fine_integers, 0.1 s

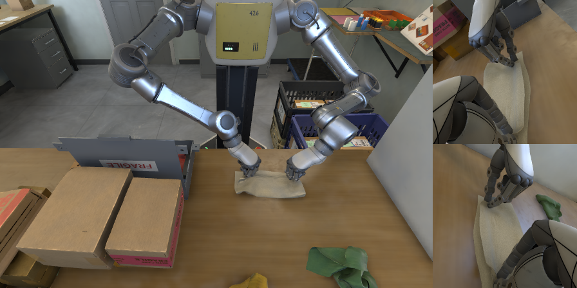R 565 23 19, 0 0 -100, 59 81 0, 0, tips 17 43 133, 18 58 135, 7 48 68, -11 47 60. L 576 193 19, 0 0 -100, -36 93 0, 0, tips 17 -43 133, 18 -59 135, 7 -48 68, -11 -47 60. Base. Camera 1099 -71 682, -72 -3 -69, -3 100 -1
56540,2322,1934,9686,29874,3,0,1736,4290,13323,1803,5777,13454,722,4836,6805,-1090,4656,6029,57619,19273,1942,5697,-30872,61,0,1744,-4338,13324,1793,-5912,13453,713,-4825,6813,-1086,-4674,6002,0,0,0

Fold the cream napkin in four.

56413,2360,1549,9704,29932,-186,0,1839,5390,12899,1955,4748,13014,715,4790,6848,-1088,4660,6021,57605,19343,1540,5697,-30875,-66,0,1839,-5394,12899,1952,-4823,13020,706,-4777,6854,-1155,-4606,6068,-3,12,4
